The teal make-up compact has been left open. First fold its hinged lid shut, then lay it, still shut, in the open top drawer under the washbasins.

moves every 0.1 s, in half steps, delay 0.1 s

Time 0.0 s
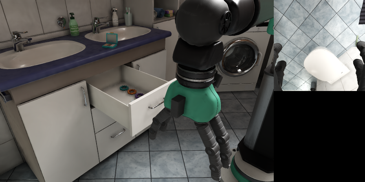C531 R523582324500600500570500429126t518426647i518574647m482574647r482426647e541521341

hold
R500494500
R500480500e500480500
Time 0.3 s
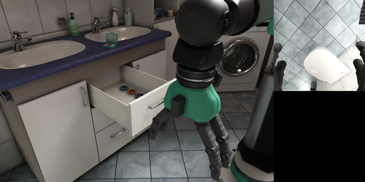C531 R523582324500600500570500429126t518426647i518574647m482574647r482426647e541520341

R500464500e500466500
R500452500e500458500
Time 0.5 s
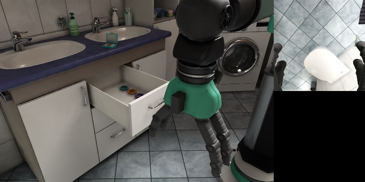C531 R523578324500600500570500429126t518426647i518574647m482574647r482426647e541517341

R500448500e500456500
R500452500e500456500
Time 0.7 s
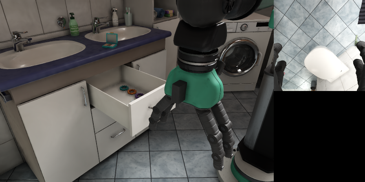C531 R523573324500600500570500428126t518426647i518574647m482574647r482426647e541512341

R500462500e500462500
hold
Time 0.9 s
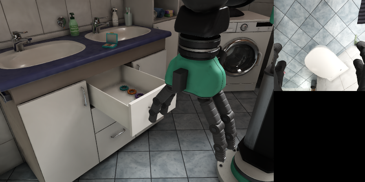C531 R523569324500600500570500428126t518426647i518574647m482574647r482426647e541507341

hold
hold
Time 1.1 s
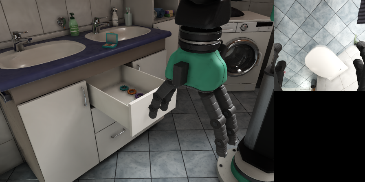C531 R523568324500600500570500428126t518426647i518574647m482574647r482426647e541507341

R500500500
hold
Rt500503500i500497500m500497500r500503500
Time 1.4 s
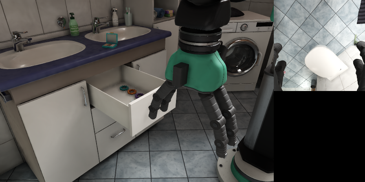C531 R523568324500600500570500428126t518426647i518574647m482574647r482426647e541507341

R497498512500502500500t500512500i500489500m500489500r500511500
R493498528500504500500i500488500m500488500r500512500
R488500549503506499500t500510499i500489499m500489499r500511499
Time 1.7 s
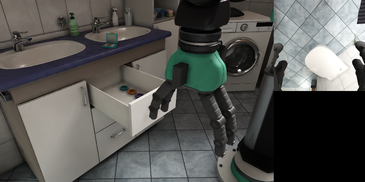C531 R523568326500600500569500428116t518434647i518566647m482566647r482434647e541507344

R483502564503510499500t500506499i500490499m500490499r500510499
R478500582503512499500t500505500i500490500m500490500r500510500
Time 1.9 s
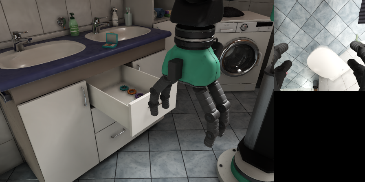C531 R521568332500600501567501426104t518440646i518560647m482560647r482440647e539507350

R476498597503512499500t500505500i500495500m500495500r500505500
R473500602503514499500t500506500i500496500m500496500r500504500
